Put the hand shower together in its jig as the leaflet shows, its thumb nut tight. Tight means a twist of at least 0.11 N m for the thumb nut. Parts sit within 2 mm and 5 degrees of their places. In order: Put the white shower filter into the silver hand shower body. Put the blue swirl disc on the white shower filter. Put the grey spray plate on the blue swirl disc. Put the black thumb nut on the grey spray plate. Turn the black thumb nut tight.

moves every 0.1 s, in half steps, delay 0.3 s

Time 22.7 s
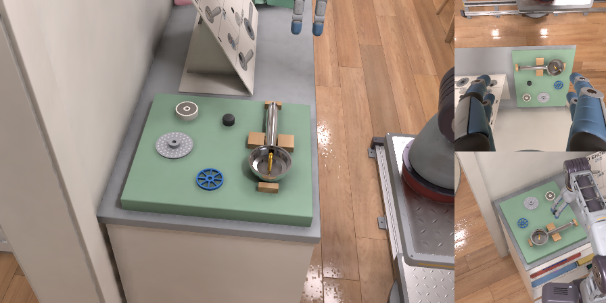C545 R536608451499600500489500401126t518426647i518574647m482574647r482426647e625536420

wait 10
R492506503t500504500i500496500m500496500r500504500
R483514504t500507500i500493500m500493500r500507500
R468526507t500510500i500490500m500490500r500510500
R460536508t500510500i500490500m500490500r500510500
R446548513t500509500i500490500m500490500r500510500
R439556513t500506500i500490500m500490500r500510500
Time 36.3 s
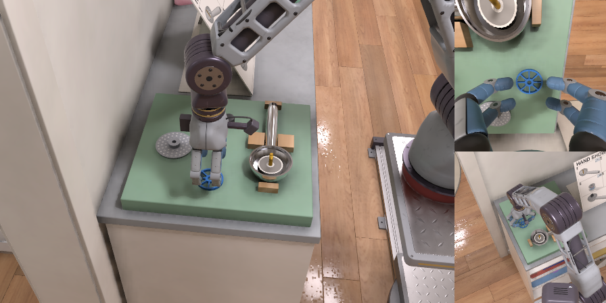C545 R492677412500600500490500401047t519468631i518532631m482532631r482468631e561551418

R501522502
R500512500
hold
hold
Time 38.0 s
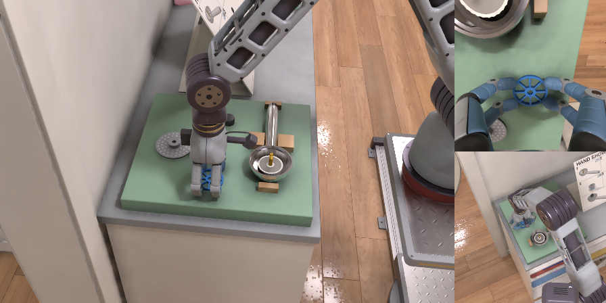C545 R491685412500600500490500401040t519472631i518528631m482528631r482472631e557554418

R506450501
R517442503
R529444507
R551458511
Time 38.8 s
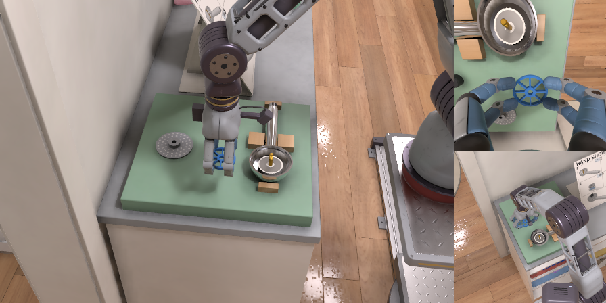C545 R499671413499600500490500401040t519472631i518528631m482528631r482472631e569546419

R573502515
R554502512
R534502508
R517502503
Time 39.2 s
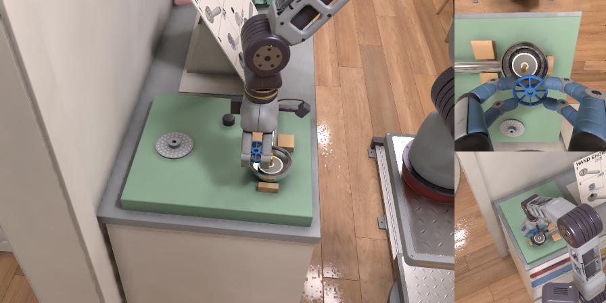C545 R516670417499600500490500401040t519472631i518528631m482528631r482472631e583541421

hold
R500500500
hold
hold
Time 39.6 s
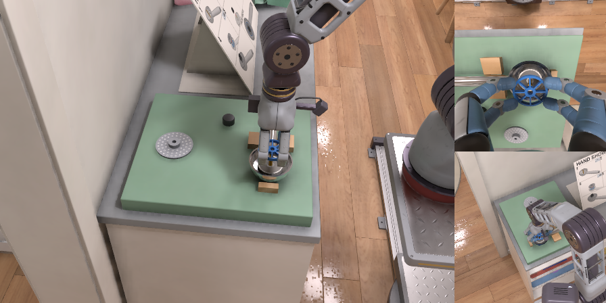C545 R523670418500600500490500401040t519472631i518528631m482528631r482472631e589539422

R500502500
R498506501
R498510501
R497510499
R500510500
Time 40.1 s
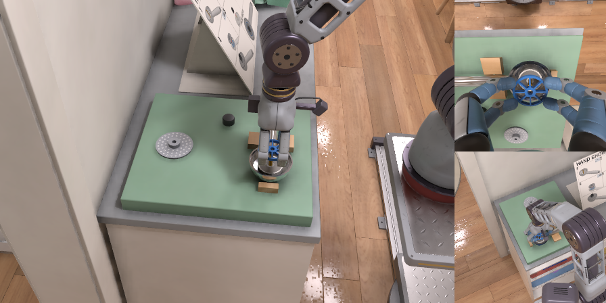C545 R523670419500600500490500401040t519472631i518528631m482528631r482472631e588539422

R500512500
R500512500
R500512500
R500512500
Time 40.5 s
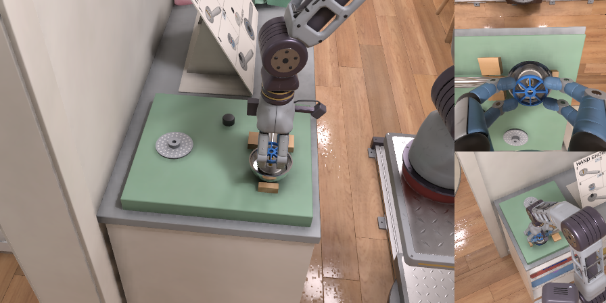C545 R522672419500600500490500401040t519472631i518528631m482528631r482472631e586540422

R500512500
R500512500
R500512500
R500512500
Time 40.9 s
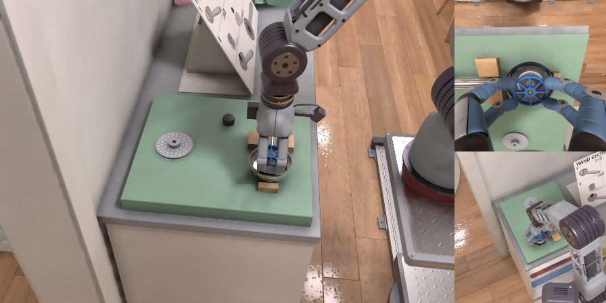C545 R522675419500600500490500401040t519472631i518528631m482528631r482472631e584540422

R500512500
R500510500
hold
hold
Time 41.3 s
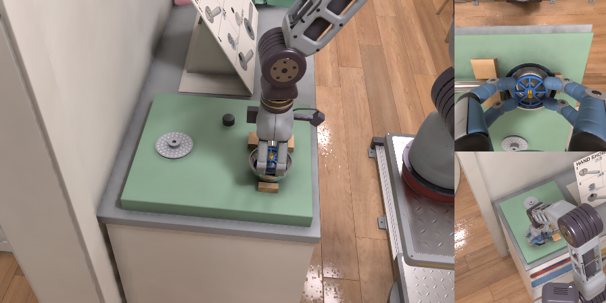C545 R522677419500600500490500401040t519472631i518528631m482528631r482472631e582541421

hold
Rt500502499i500497499m500497499r500503499
Rt500500499i500499500m500499500r500501500
Rt500499500i500501500m500501500r500499500
hold
Rt500498500i500502500m500502500r500498500
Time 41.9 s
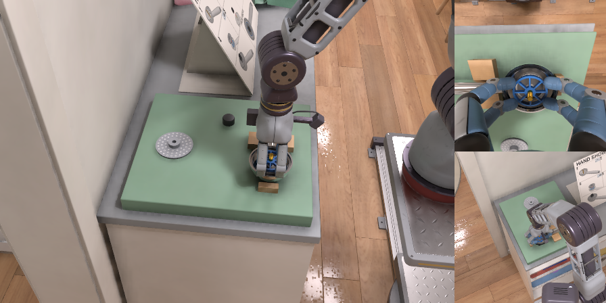C545 R522678419500600500490500401040t519472631i518528631m482528631r482472631e581541421

Rt500497500i500503500m500503500r500497500
hold
hold
Rm500502500
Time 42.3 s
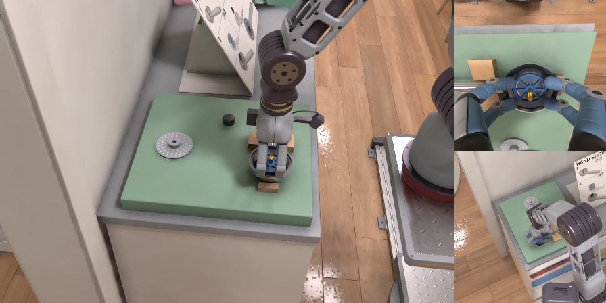C545 R522678419500600500490500401043t519470631i518529631m482529631r482471631e581541421

Rt499500500
R500492500
R500478500m500502500r500498500
R496462501
R492452503r500499500
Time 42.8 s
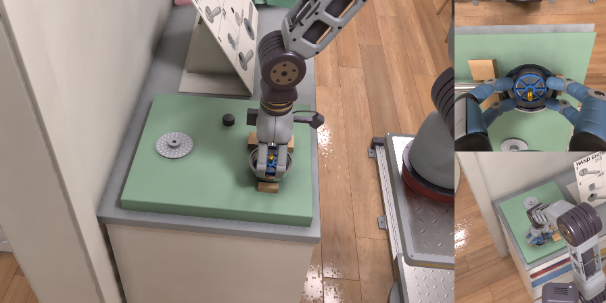C545 R522678419500600500490500401046t519468631i518531631m482530631r482469631e581541421

R474454508m500499500
R446464520m500499500r500501500
R418480529
R401492536
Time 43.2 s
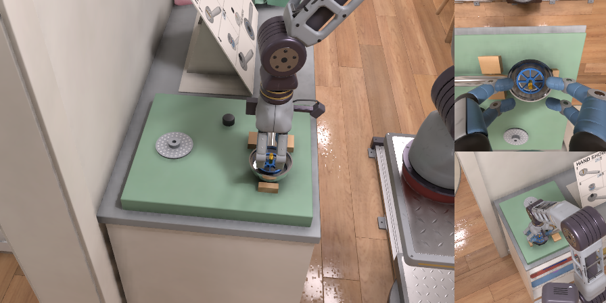C545 R521670419500600500490500401047t518468631i518531631m482532631r482468631e586540422

R392500537
R389504540
R391506538
R391512538
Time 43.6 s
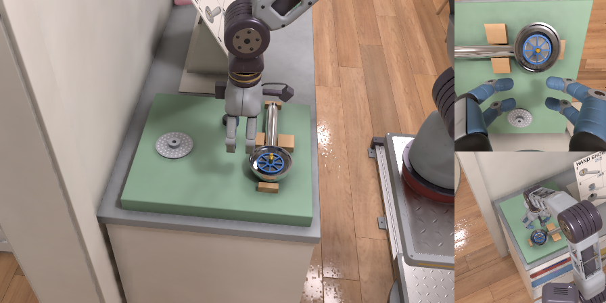C545 R502667426500600500490500401047t518469631i518531631m482531631r482469631e575544424

R400522534
R417534530
R440538522
R461534514
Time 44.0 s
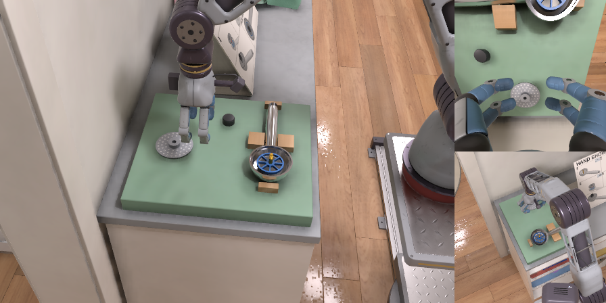C545 R483668433500600500490500401047t518469631i518531631m482531631r482469631e562550427

R478522507
R492510503
hold
hold
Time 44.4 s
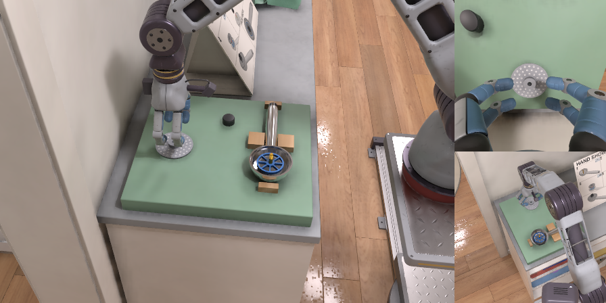C545 R472675437500600500490500401047t518469631i518531631m482531631r482469631e550559429

hold
R500504500t500501500i500498500m500498500r500502500
R500512500t500504500i500494500m500495500r500505500
R502520499t500508500i500491500m500492500r500509500
R502526499t500510500i500489500m500489500r500511500
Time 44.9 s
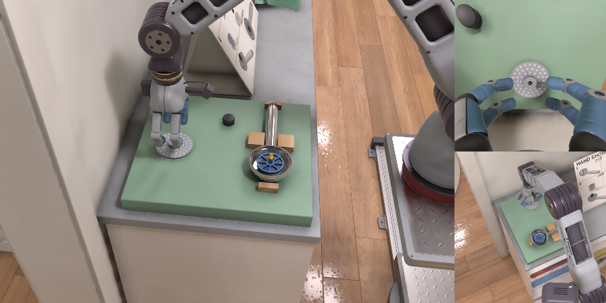C545 R471676437500600500490500401046t518469631i518531631m482531631r482469631e549560429

R503526501t500510500i500494500m500495500r500505500
R501526502i500494500m500495500r500505500
R500520500t500499500m500496500r500504500
R500518500t500499500
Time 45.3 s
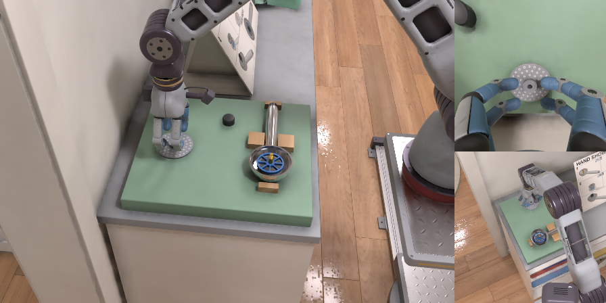C545 R471681437500600500490500401025t518479631i518521631m482521631r482479631e547561430

R500512500t500497500i500499500m500499500r500501500
R500510500t500502499i500496498m500496498r500504498
Rt500501500i500500499m500499500r500501500
Rt500502499i500499499m500499499r500502499
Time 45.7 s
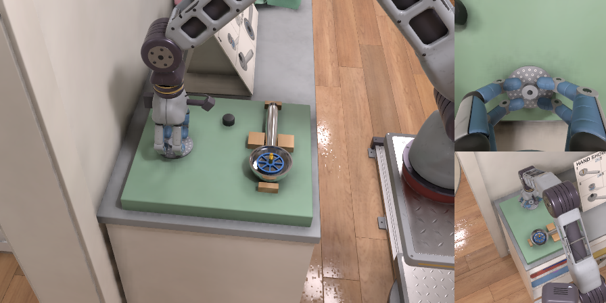C545 R471684437500600500490500401022t518480631i518517631m482518631r482482631e546562430

Rt500502500i500502501m500501501r500499501
hold
hold
Rt500503500i500497500m500497500r500503500
Rt500505500i500495500m500495500r500505500
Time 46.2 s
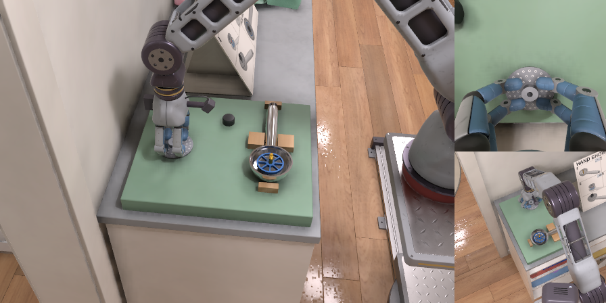C545 R471685437500600500490500401019t518482630i518517631m482517630r482483631e545563430

Ri500495500m500495500r500505500
Rt500504500i500495500m500495500r500505500
Rt500503500i500495500m500495500r500505500
Rt500503500i500495500m500495500r500505500
Rt500503500i500495500m500495500r500505500
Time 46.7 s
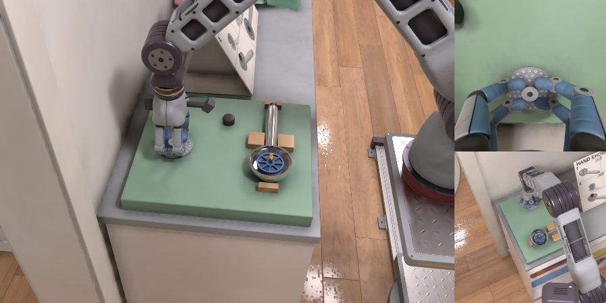C545 R471685437500600500490500401010t518487630i518513631m482513631r482488631e545563430

Rt500504500i500495500m500495500r500505500
Rt500504500
Rt500504500
Rt500501499i500496498m500496498r500504498
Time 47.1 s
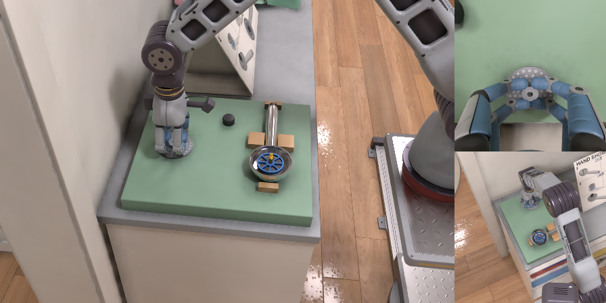C545 R471685437500600500490500401001t518490631i518507631m482507631r482493631e545563430

Rt500504497i500491495m500491495r500509495
Rt500507494i500486491m500486491r500514491
Rt500508495m500486491r500514491
R500496500
R500486500
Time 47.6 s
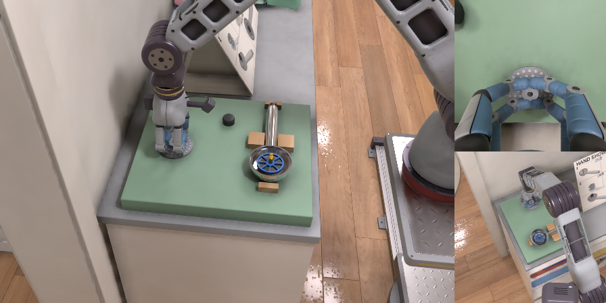C545 R471685437500600500490500401000t518493630i518504631m482506631r482494631e545563430

R504468499t500507496i500489493m500490493r500511493
R509452496t500505497i500491495m500491495r500509495
R528446491
R552454481
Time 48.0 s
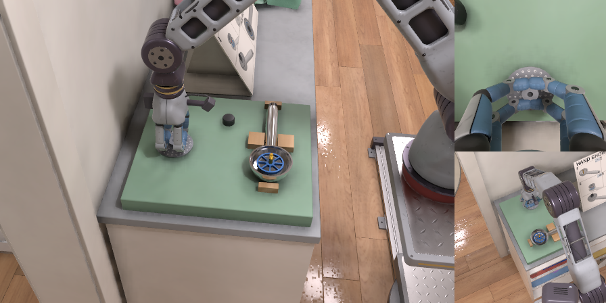C545 R471683437500600500490500401000t518493630i518504631m482504630r482496630e546562430

R578464473i500491494m500491494r500509494
R593474466
R601480463
R603484463499500498500
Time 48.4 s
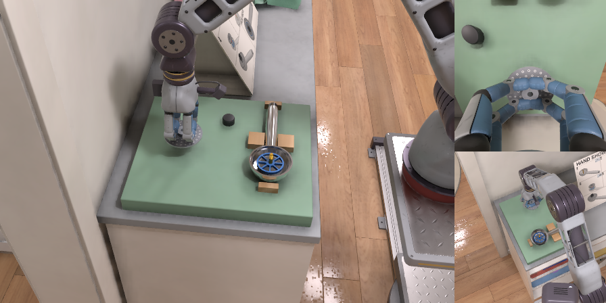C545 R479673434499600500490500401000t518493630i518504631m482504631r482496631e554556428

R603488463t500507496i500490493m500490493r500510493
R603494463i500489492m500489492r500511492
R597498465t500508495i500487491m500488491r500512491
R586500470i500487492
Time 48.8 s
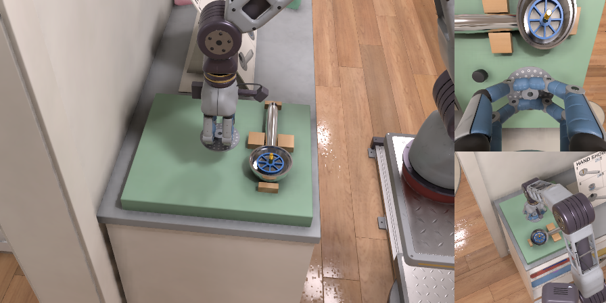C545 R501669426499600500490500401000t518493630i518504631m482504631r482496631e573544424

R568502475
R549502483t500507496i500489493m500489493r500511493
R528502491t500506497i500491494m500491494r500509494
hold
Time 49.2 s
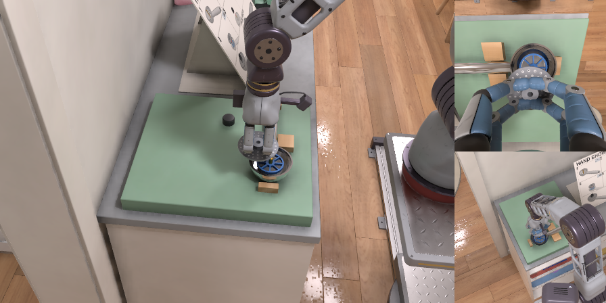C545 R517669420499600500490500401000t518493630i518504631m482504631r482496631e584540422

R502500499
hold
hold
hold
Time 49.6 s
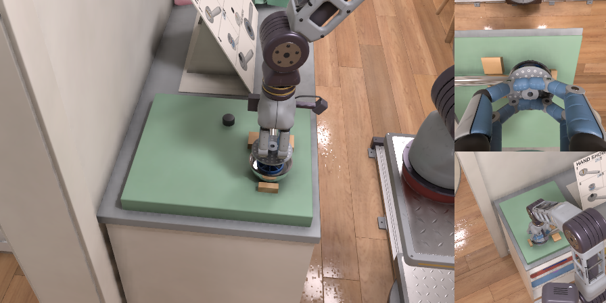C545 R523669419500600500490500401000t518493630i518504631m482504631r482496631e589539422

R500504500
R500508500
R500512500
R500512500
R500512500
R500510500
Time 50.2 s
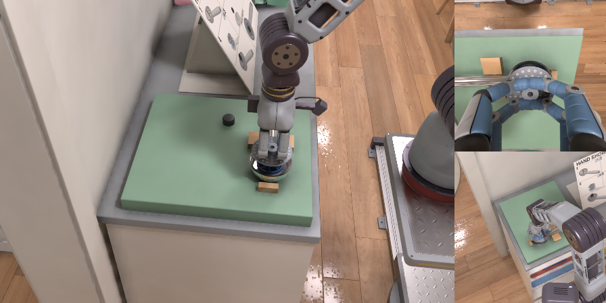C545 R522670419500600500490500401000t518493630i518504631m482504631r482496631e588539422

R500510500
R500512500
R500512500
R500512500
